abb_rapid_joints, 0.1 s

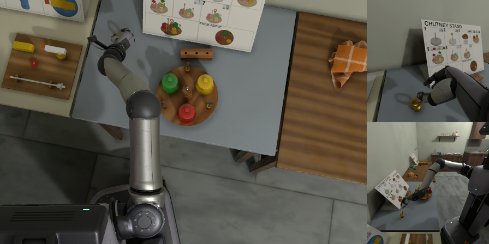R joints 112 15 26 76 56 42 -4, 699 -168 121, 64 25 -72, 37 -93 0, 10, tips 13 23 105, 13 55 106, 5 36 62, -8 34 55. Torso joints 737. Base. Camera 84 -271 1411, 19 -4 -98, -21 -98 0
MoveAbsJ [111.7,14.5,25.6,76.3,55.9,42.3,-3.7], vmax, fine, tool0;
g_MoveTo 9.7;
Set_thumb [12.8,23.4,104.8];
Set_index [12.9,55.2,105.8];
Set_middle [5.2,36.3,61.9];
Set_ring [-8.0,33.9,55.5];
Set_torso [736.8];
Set_base [0.0,0.0,0.0];

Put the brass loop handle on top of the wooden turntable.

MoveAbsJ [111.5,14.5,25.7,76.1,55.8,42.3,-3.7], vmax, fine, tool0;
g_MoveTo 10.0;
Set_thumb [12.9,23.2,104.8];
Set_index [12.8,55.2,105.9];
Set_middle [5.1,36.4,62.0];
Set_ring [-8.0,33.9,55.6];
Set_torso [712.8];
Set_base [0.0,-0.1,0.0];
